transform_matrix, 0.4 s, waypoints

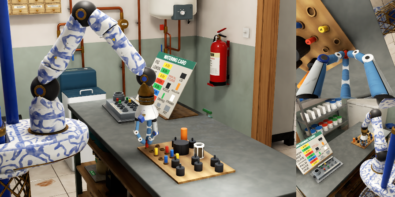R 395 -227 43, 0 1 -100, -40 92 1, 7, tips 0 -11 146, 12 6 146, -9 6 147. Base. Camera -233 -1672 620, 39 89 -25, 91 -41 -2
matrix: -0.918 -0.396 0.001 0.395 -0.396 0.918 0.008 -0.227 -0.004 0.007 -1.000 0.043; gripper: 0.007; thumb: 0.000 -0.011 0.146; index: 0.012 0.006 0.146; middle: -0.009 0.006 0.147
base: 0.000 0.000 0.000

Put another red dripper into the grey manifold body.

matrix: -0.918 -0.396 0.002 0.407 -0.396 0.918 0.007 -0.179 -0.004 0.006 -1.000 0.068; gripper: 0.000; thumb: 0.000 -0.003 0.143; index: 0.001 0.001 0.141; middle: 0.002 -0.001 0.140
